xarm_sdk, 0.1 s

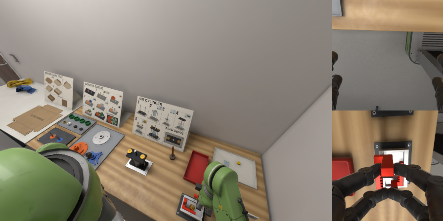R 305 -56 148, 2 0 -100, -100 2 -2, 10, tips 18 -12 146, 18 13 146, -18 5 143, -18 -5 143. L 152 445 170, 0 0 -100, 0 -100 0, 126, tips 18 74 147, 18 -74 147, -18 -74 147, -18 74 147. Base. Camera 107 34 789, 69 30 -66, 40 -92 0
right.set_servo_cartesian([305.4, -55.7, 148.1, -179.1, -0.1, -91.4])
right.set_gripper_position(65)
right.move_thumb(18.2, -12.5, 145.6)
right.move_index(18.4, 13.1, 145.6)
right.move_middle(-18.4, 5.1, 142.6)
right.move_ring(-18.4, -4.9, 142.6)
left.set_servo_cartesian([151.9, 444.8, 169.6, -179.9, 0.0, 0.0])
left.set_gripper_position(850)
left.move_thumb(18.4, 74.0, 146.6)
left.move_index(18.4, -74.1, 146.5)
left.move_middle(-18.4, -74.1, 146.5)
left.move_ring(-18.4, 74.1, 146.5)
base.move(0.0, 0.0, 0.0)

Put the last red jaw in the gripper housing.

right.set_servo_cartesian([291.7, -46.2, 117.5, -179.7, 0.1, -90.7])
right.set_gripper_position(0)
right.move_thumb(18.2, 9.1, 134.6)
right.move_index(18.4, -17.4, 129.0)
right.move_middle(-18.4, -14.9, 130.5)
right.move_ring(-18.4, 15.6, 130.1)
left.set_servo_cartesian([152.3, 444.7, 169.6, -179.9, 0.0, 0.0])
